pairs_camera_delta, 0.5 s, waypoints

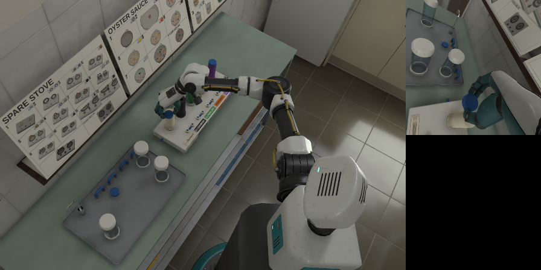R -141 -89 1539, -8 51 86, -94 26 -24, 32, tips 15 23 124, 23 71 125, 7 70 125, -10 43 56, -22 42 51. Base. Camera 1485, 8 -51 -86

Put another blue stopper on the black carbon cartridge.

position x=+44 y=-81 z=+63 rotation rx=+0.1 ry=-1.0 rz=-1.7 grip=-15 thumb thumb_x=+1 thumb_y=+8 thumb_z=-2 index index_x=-1 index_y=-4 index_z=-1 middle middle_x=+0 middle_y=-3 middle_z=-1 ring ring_x=+0 ring_y=+0 ring_z=+0 little little_x=+1 little_y=-1 little_z=+1 | base forward=+0 left=+0 turn_left=+0.0
